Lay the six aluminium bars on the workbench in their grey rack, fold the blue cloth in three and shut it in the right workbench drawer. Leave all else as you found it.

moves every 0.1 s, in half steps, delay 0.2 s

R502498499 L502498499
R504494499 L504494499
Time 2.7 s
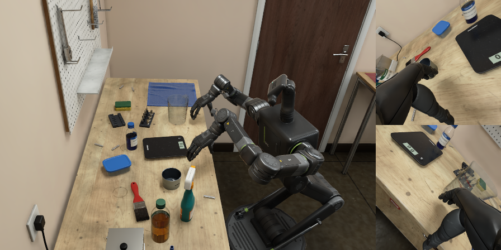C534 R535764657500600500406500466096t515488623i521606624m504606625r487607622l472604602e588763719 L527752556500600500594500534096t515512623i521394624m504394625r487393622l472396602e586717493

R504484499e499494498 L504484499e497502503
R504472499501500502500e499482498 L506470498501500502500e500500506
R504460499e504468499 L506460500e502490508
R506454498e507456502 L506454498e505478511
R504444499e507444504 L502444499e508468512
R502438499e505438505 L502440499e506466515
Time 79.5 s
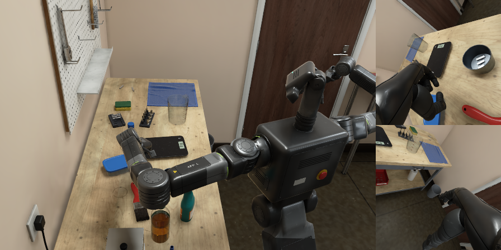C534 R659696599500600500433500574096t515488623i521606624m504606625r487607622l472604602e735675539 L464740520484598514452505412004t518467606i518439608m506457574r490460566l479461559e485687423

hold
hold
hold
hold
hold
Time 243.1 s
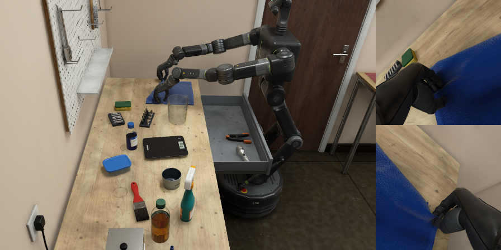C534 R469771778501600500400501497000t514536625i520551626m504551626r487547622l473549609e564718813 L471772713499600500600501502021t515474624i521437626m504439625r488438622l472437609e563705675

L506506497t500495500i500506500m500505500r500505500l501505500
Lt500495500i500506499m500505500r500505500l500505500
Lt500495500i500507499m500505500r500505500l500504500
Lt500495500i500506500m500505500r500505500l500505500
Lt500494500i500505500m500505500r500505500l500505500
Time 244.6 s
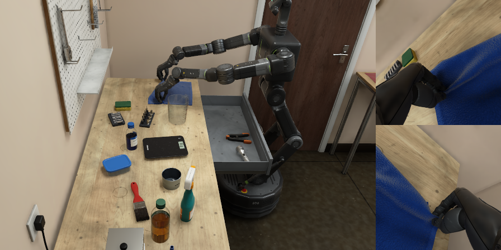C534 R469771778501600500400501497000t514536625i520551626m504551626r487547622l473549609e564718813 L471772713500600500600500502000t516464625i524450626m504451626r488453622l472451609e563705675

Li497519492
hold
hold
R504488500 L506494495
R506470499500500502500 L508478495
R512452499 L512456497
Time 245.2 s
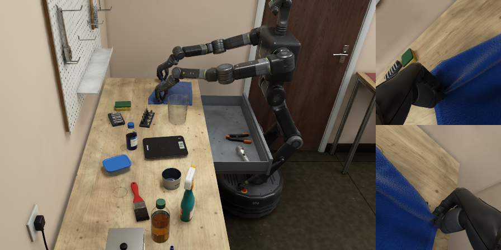C534 R469770778501600500400501497000t514536625i520551626m504551626r487547622l473549609e565718814 L471772714500600500600500502000t515464625i521449626m502452625r488453622l472451609e563704675

R520442498500500502500e503482528 L518440498498500502500
R530438499500500504500e505482536 L528434499498500504500
R538438499500500504500 L536438501500500504500
R546446500500500504500 L542442500500500504500
R550454499500500504500 L548450500500500504500
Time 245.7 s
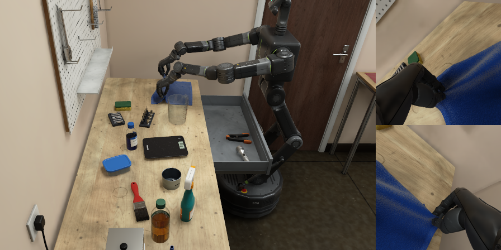C534 R473759778498600500400498497000t514536625i520551626m504551626r487547622l473549609e566715822 L475761713498600499600502502000t515464625i521449626m502452625r488453622l472451609e563698664

R556464501501500506500 L554456499501500506500
R560468501499500508500 L560464501501500508500e512478451
R564478500499500508500 L564472500501500510500
R568486500499500510500 L568484500499500510500
R564494500501500510500 L562492500499500508500
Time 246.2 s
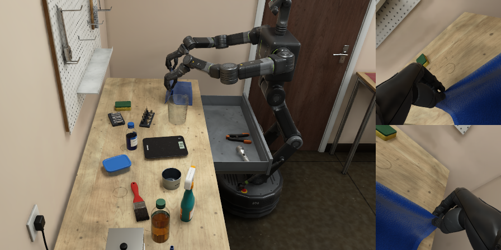C534 R485750778493600500400493498000t514536625i520551626m504551626r487547622l473549609e572715831 L486751714493600500600507502000t515464625i521449626m502452625r488453622l472451609e565693653

R554500501501500508500 L554498501499500508500
R536500499501500506500 L538500501501500506500
R518500498
hold
hold
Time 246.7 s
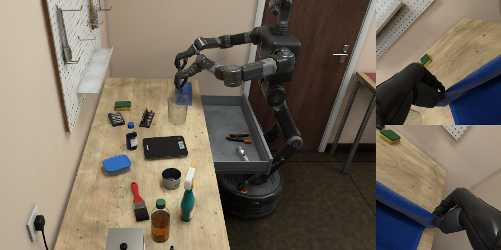C534 R499748779485599500401485498000t514536625i520551626m504551626r487547622l473549609e580718840 L500749714484599499599516502000t515463625i521449626m502452625r488453622l472451609e568693644

hold
hold
L504498498
hold
hold
hold
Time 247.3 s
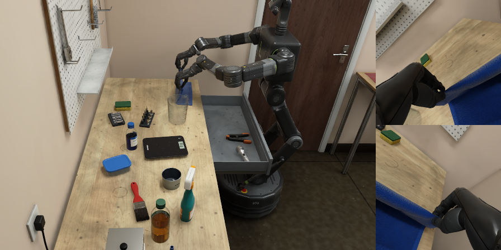C534 R499748779485599500401485498000t514536625i520551626m504551626r487547622l473549609e580718840 L500749714485599500599515502000t515463625i521449626m502452625r488453622l472451609e568693644

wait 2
R502498498
Re503520490
Re508542477
Re513556469
Re513558463
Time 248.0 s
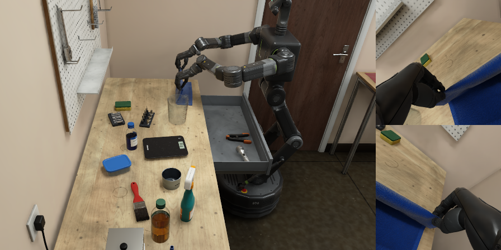C534 R499748779485599500401485498000t514536625i520551626m504551626r487547622l473549609e580719839 L500749714485599500599515502000t515463625i521449626m502452625r488453622l472451609e568693644

R502498500500500500500e514556459
Re514556455
Re512550453
Re509534465
hold
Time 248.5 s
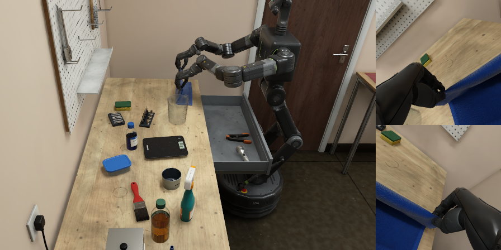C534 R499748779485599499401485497000t514536625i520551626m504551626r487547622l473549609e584736828 L500749714485599500599515502000t515463625i521449626m502452625r488453622l472451609e568694644

hold
hold
R502498500
hold
R514500501500500502500 L512500501500500504500
R532506501501500506500 L530506501501500508500
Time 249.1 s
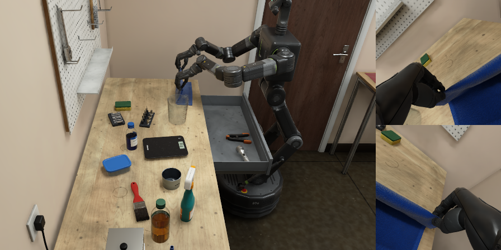C534 R499748779485599500401485497000t514536625i520551626m504551626r487547622l473549609e585737826 L500749714485599500599515502000t515463625i521449626m502452625r488453622l472451609e568693644

R550516501499498510500 L548516500499500512500e510512481
R560526501499498514500 L558526499499502516500
R560536501499500516500 L556536501500500518500
R556546501500500518500 L550546501500500518500
R546556500500500520500 L542554500500500520500
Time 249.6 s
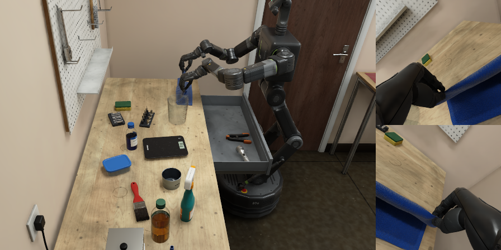C534 R508753779478597499403478497000t514536625i520551626m504552626r487547622l473549609e596743832 L509753714476597499597524501000t515463625i521449626m502452625r488453622l472451609e571698640

R536560501500500522500 L532560499500500520500e514548501
R528558499500500520500 L524558500500500520500e511544507
R520550500500500518500 L516548501500500518500
R512536499499500514500 L512534499499500512500
R506516499
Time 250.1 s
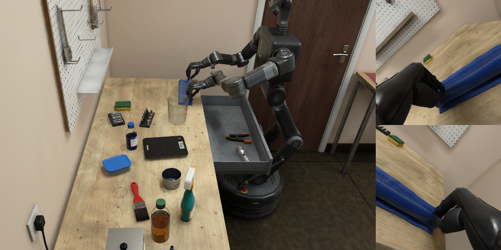C534 R516765779462593499407462497000t514536625i520551626m504552626r487547622l473549609e612749835 L516765715461592499592539501000t515463625i521449626m502452625r488453622l472451609e574708641

hold
hold
hold
R502498500t504527489i500485494m500493496r500503500l499503500 L502500500t503474488i498516493m502505496r499497500l500498501
R504498500t503509496i501500499m500506499r500509500l497512501 L504498500t501491496i499500499m501493500r499488501l498490502
R508496499t501488499i499518500m500520500r498527502l498524501 L508496499t500512499i500482500m500478501r499478502l499478501
